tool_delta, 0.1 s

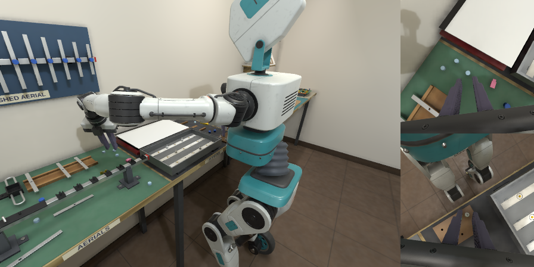R 166 458 978, 4 98 -20, -98 0 -18, 24. L -401 434 759, -1 93 38, 100 1 1, 26. Base. Camera 1306, 1 42 91, 100 -3 0

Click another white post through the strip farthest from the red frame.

R498500517 L500500500 B500500500
